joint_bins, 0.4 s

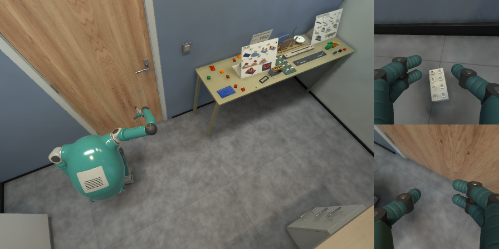R joints 110 146 -88 130 140 -41 37, 428 -397 574, 39 44 -81, 64 -76 -10, 43, tips 0 -31 146, 12 30 147, -12 30 147. L joints 13 -3 21 77 16 12 71, 314 390 86, 74 34 -58, 27 -94 -21, 41, tips 0 29 146, 12 -29 147, -12 -29 147. Torso joints 66. Base. Camera -582 -538 2096, 44 -18 -88, -32 -95 4

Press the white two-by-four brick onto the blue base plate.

128 128 128 128 128 128 128 88 128 128 128 128 128 128 128 128 128 135 131 128 112 129 137 129 84 128 128 128 128 128 128 128 128 128 128 128 128 128
